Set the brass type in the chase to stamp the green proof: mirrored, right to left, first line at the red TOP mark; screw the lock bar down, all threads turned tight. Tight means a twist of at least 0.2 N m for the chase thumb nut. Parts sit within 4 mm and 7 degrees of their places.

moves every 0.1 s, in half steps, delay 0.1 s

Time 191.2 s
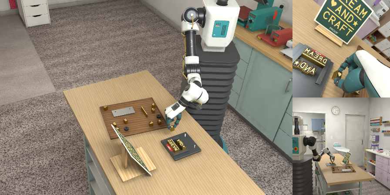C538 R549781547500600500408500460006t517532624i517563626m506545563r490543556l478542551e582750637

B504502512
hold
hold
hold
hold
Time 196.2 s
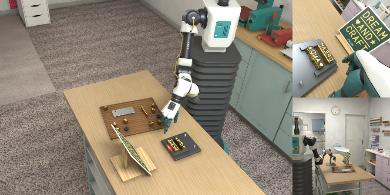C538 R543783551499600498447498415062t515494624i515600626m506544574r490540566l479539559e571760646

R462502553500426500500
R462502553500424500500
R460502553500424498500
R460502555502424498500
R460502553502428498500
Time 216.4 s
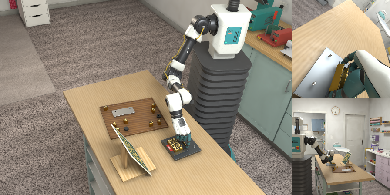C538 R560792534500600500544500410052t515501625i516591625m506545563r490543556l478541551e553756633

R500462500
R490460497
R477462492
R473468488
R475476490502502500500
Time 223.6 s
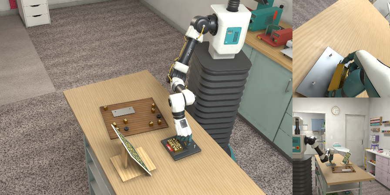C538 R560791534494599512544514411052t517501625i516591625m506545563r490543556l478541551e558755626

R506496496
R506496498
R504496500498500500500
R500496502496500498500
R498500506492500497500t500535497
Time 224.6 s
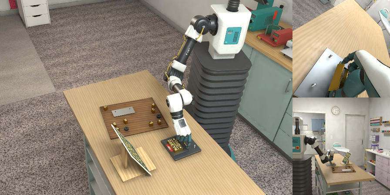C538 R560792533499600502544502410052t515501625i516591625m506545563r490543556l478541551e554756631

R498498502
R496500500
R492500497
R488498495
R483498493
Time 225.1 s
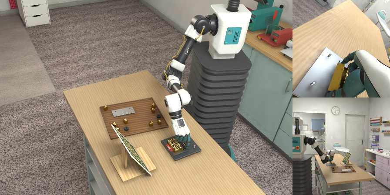C538 R559793533501600500544499410052t516501625i516591625m506545563r490543556l478541551e552755632

R481498493
R486498495
R492498497
hold
hold
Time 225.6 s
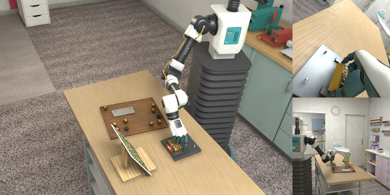C538 R555793531501600500544499410052t516501625i516591626m506545563r490543556l478541551e551753631

R500500500
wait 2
R504500502
R508500505
R517498509
R525498512
R525498512
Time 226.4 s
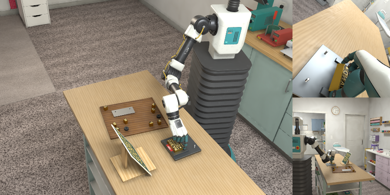C538 R556792532500600499544499410052t514501624i516591625m506545563r490543556l478541551e551754631

R521498510
R513494507
R506488504
R502476502
R500464500
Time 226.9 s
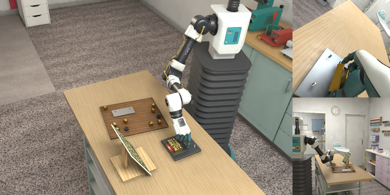C538 R560792534501600500544499410052t514501624i516591625m506545563r490543556l478541551e552755633

R494458496
R483458493
R475464490500502502500
R473472490t504535497
R483484493
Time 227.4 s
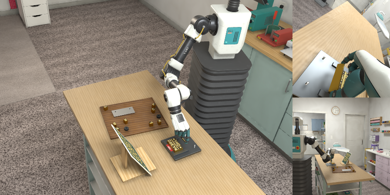C538 R556783532500600499544499410052t514501624i516591625m506545563r490543556l478541551e548752631

hold
hold
hold
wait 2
R504496502
hold
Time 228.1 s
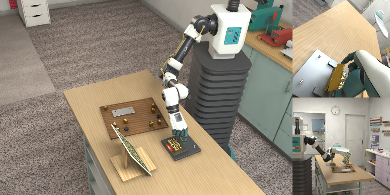C538 R554782531500600500544500410052t516501625i516591625m506545563r490543556l478541551e547751630

hold
hold
R506496504499500508500t501536497
R510500505496500520500
R519506509489498539500
R525510510484496553500
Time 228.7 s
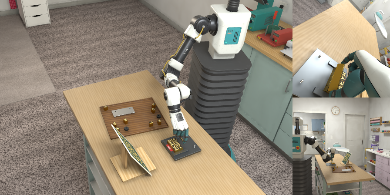C538 R555782531494600498544501410052t516501625i516591625m506545563r490543556l478541551e550752630

R527510512482496558500
R523510510486496553500
R515512509491498537500
R506518506495498518500
R502524502
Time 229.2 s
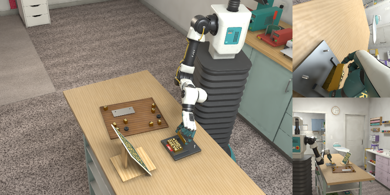C538 R558785533454587486544509411052t516501625i516591625m506545563r490543556l478541551e572763635

R500528502
R502524502500500502500
R504514500
R508502495
R508496493
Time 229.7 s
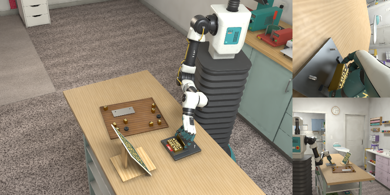C538 R558792533451586485545510411052t516501625i516591625m506545563r490543556l478541551e574765637

R506496496
R504498498
hold
R502496500t500535497
hold
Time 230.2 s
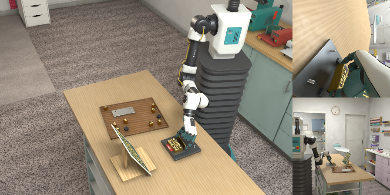C538 R559792532451586485545510411052t516501625i516591625m506545563r490543556l478541551e575764636

hold
hold
R502496502498500498500
R502496502496500496500
R500498502494502494500
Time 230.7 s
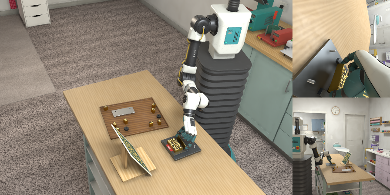C538 R559792532451586484545509411052t515501625i516591625m506545563r490543556l478541551e575764636

R500500504491502493500
R500500504489500491500
R500500504489500491500
R500500504491502491500
R500500504493502492500t503535497i502467496
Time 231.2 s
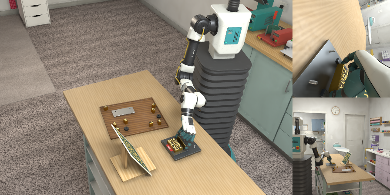C538 R559793532457588478544500410052t515501625i516591625m506545563r490543556l478541551e571765640

R500498504496500496500
R500498502498500498500
R496498500
R492500501
R490500499
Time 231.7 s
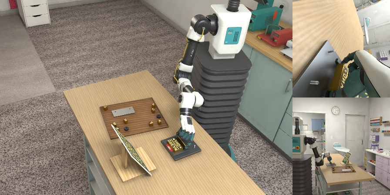C538 R559793532460589476543495410052t515501625i516591625m506545563r490543556l478541551e569765642

R490500499
R492502499
hold
hold
R498504502
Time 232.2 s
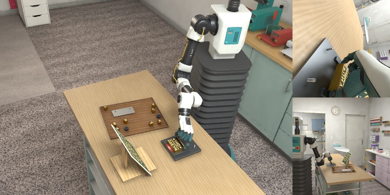C538 R557793531460589476543495410052t516501625i516591625m506545563r490543556l478541551e567764641

hold
hold
R498502502
R500502500502498502500
R500500500504498504500
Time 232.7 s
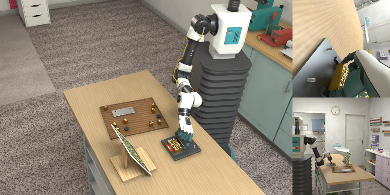C538 R557793531460589476543495410052t516501625i516591625m506545563r490543556l478541551e567764641

R502498502506500504500
R502498502
Rt501526499i501474499
Rt500509501i500491501
Rt500499500i500501500
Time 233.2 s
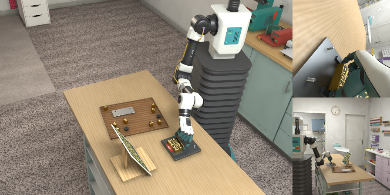C538 R556793531459589479543499410052t516501625i516592625m506545563r490543556l478541551e569764640

Rt500497500i500503500
Rt500495500i500504500
Rt500493500i500507500m500499505r500498503l500499503
Rt500496500i500505500m500498507r500497504
Ri499502500m500499508r500498506l501498506
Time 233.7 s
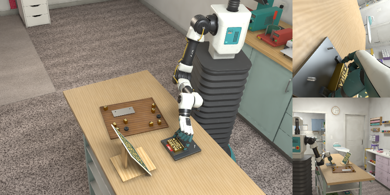C538 R556793531459589479543499410063t516494625i516600625m506544565r490542558l478541552e569764640

Rt499501500m500500506r500499503l501499503
Rm500500505r500500502
Ri500499500r500500502l500500502
hold
Rr500500502
Rr500500502l500500502
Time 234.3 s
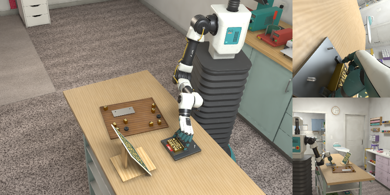C538 R556793531459589479543499410062t515494625i515599625m506543574r490540563l478539557e569764640

Rr500500502
Rr500500502
R502492502
R502482502
R498466500t500511500i500488500
R494450498500504498500
R482448495503514492500t500510500i500489500
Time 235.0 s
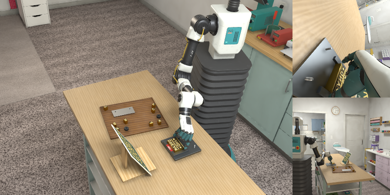C538 R556790531459589479543499410058t515496625i515597626m506543574r490540566l478539559e568764639

R461460491507526485500t500508500i500489500
R439478487508540479500t500510500i500488500
R424494482508550471500i500489500
R414502480506556467500t500508500i500489500
R412504483504556468500t500508500i500494500
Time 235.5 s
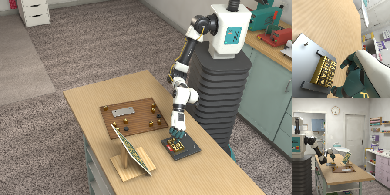C538 R545783529469595494518499402032t515513625i515577626m506543574r490540566l478539559e558758632

R415502486500556468500t500509500i500495500
R419500486496554470500t500502499i500494499
R433500489494544476500t501512497i502485496m500500498r500500498l501500499
R456500495495530484500t500505499i500495499m500501500r499500500l501500500
R476498498495518490500t501513498i501491498m500500498r500500498l501500499
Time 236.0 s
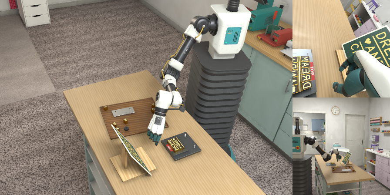C538 R524785525496600502471500404017t515522624i516565625m506543574r490540566l478539559e548749626

Rt500497501i499509502m500500502r500500501l500500501
hold
hold
B499499496
B494496485
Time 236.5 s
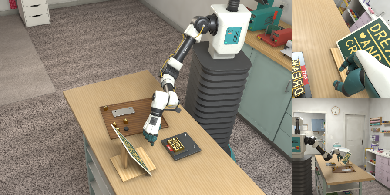C538 R521785525500600500463500407016t515525624i516568625m506543575r490540566l479539559e546748626

B487492469
B481489454
B476486442
B472484434
B470483429
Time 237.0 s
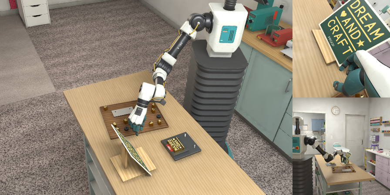C538 R498785547500600500452500412017t515524624i515569625m506543575r490540566l479539559e536748645

B471483429
B473484434
B477486443
B482489455
B488493469
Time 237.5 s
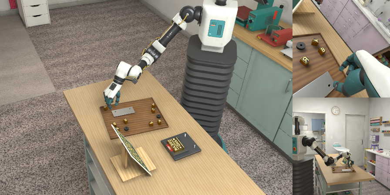C538 R463785598500600500432500427017t515524624i515569625m506543575r490540566l479539559e524748683

B494497486
hold
hold
hold
hold
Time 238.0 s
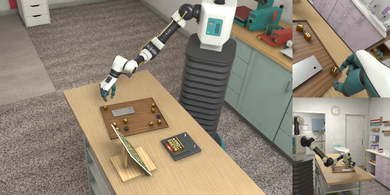C538 R458785610500600500428500431017t515524624i515569625m506543575r490540566l479539559e523748692

hold
hold
hold
hold
hold
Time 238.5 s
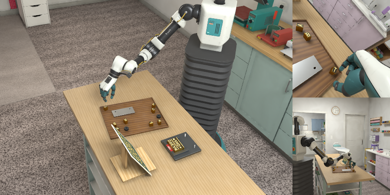C538 R458785611500600500428500431017t515524624i515569625m506543575r490540566l479539559e522748692

hold
R498502494
R491510487
R484522477
R484532473500502500500
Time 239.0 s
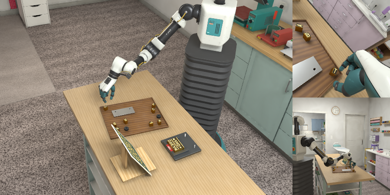C538 R456786609500600500428500431017t515524624i515569625m506543575r490540566l479539559e523748689

R488536479
R495532488
R500522498
R502512502
hold
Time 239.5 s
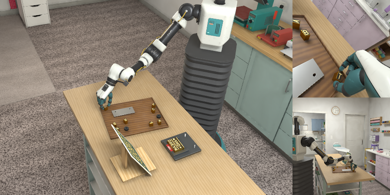C538 R453795605501600500427500431017t515524624i515569625m506543575r490540566l479539559e525747681

hold
R504496500
Rt500505500i500496500
hold
Ri500496500
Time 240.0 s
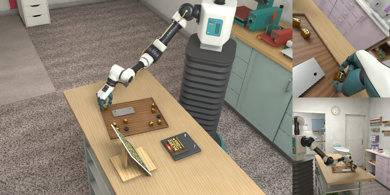C538 R454796605500600500427500431016t515525624i515569625m506543575r490540566l479539559e526747681

Rt500504500i500496500
Rt500504500i500496500
Ri500495500
Rt500505499i500495499m500500499
Rt501515495i502485494m500500497r500500497l500500498
Rt502525490i504475489
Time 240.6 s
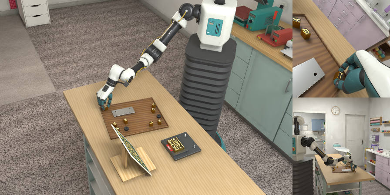C538 R454796605500600500427500431008t515530625i515563626m506543574r490540566l479539559e526747681

R502496502t503527489i505474489m500500497r500500497l501500497
Rt503527489i505474489m500500497r500500497l501501497
Rm500500497r500500497
Rm500500497r500500497l500500498
Rm500500497r500500497l500500498
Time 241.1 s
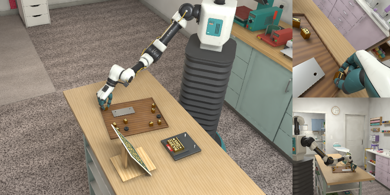C538 R453796605500600500427500431006t516532624i515562625m507544569r490540561l479540555e526747681

hold
Rt502526490m500500497r500501497l500501498
hold
R502494502m500500497l500501498
hold
Rm500501498r499501499l500501499
R502494502
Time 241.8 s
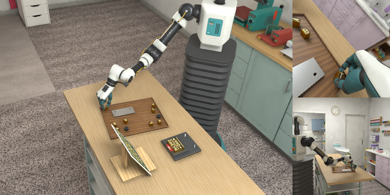C538 R453796605500600500427500431007t515532624i515562625m507544564r490542557l478542551e526747681

hold
Rr500502499
R502494502
R502486502
R502474502
R504454502
R508438501500502500500
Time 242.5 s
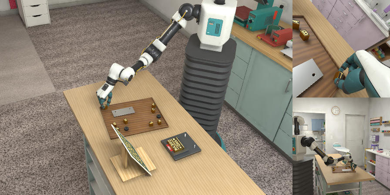C538 R453793605500600500427500431007t515532624i515562625m507545563r490543556l478542551e525747681

R526438500500514500500
R548450496500526500500
R576470492500542498500
R595484489500554498500
R607494488500562500500
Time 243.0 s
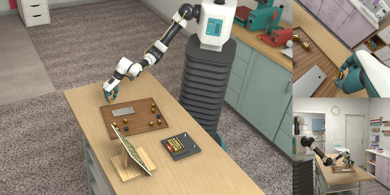C538 R464782604501600499414500449007t515532624i515562625m507545563r490543556l478542551e528750682

R609496488502562500500
R605496488502560500500
R595494489502554500500
R574496492502542500500
R550498494502528498500
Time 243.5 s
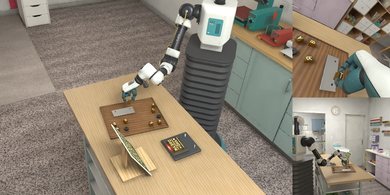C538 R490781601500600499400500498007t515532624i515562625m507545563r490543556l478542551e551757670

R524498498500514498500
R508498499500504500500
hold
R504496500
hold
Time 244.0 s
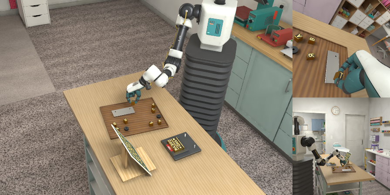C538 R494781600500600500400500507007t515532624i515562625m507545563r490543556l478542551e556756666

hold
R502496502 B500500501
B501501507
B503502520
B504504535
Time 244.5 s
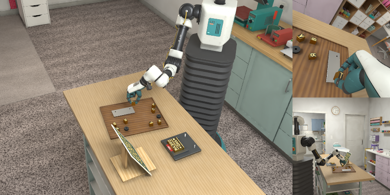C538 R495781598500600500400500505007t515532624i515562625m507545563r490543556l478542551e557756665

B506505549
B507507559
B509508568
B509508572
B509508575
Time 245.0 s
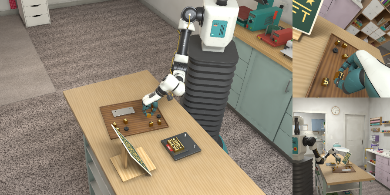C538 R520781570500600500401500485007t515532624i515562625m507545563r490543556l478542551e565756650

B509508573
B508508568
B507507560
B506505549
B505504537
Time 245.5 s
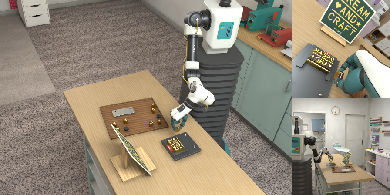C538 R556781544500600500408500461007t515532624i515562625m507545563r490543556l478542551e581757632

B503503523
hold
hold
hold
hold
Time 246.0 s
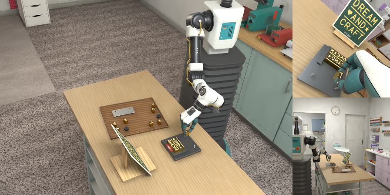C538 R566781539500600500410500456007t515532624i515562625m507545563r490543556l478542551e587757628

hold
hold
hold
hold
R503500492
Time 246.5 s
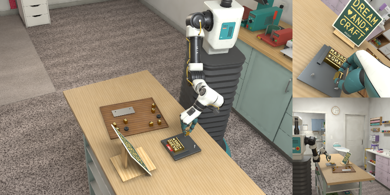C538 R566781539500600500410500456007t515532624i515562625m507545563r490543556l478542551e587756628

R504504476
R507508457498500502500
R508512449498500504500
R509518461
R506520479
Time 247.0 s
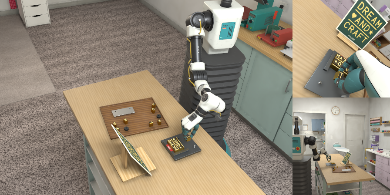C538 R566784530499600500410499456007t515532624i515562625m507545563r490543556l478542551e589752622

R502526494
R500530500
R500524502
R500514498
R500504494
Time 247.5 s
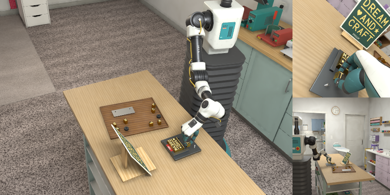C538 R567792528499600499410499456007t515532624i515562625m507545563r490543556l478542551e589751620

R499498492
R502496494
R504496496
hold
hold
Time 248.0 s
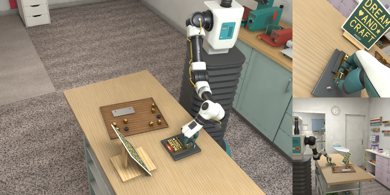C538 R566793526499600499410499456007t515532624i515562625m507545563r490543556l478542551e590750619

hold
hold
hold
R504494500
hold
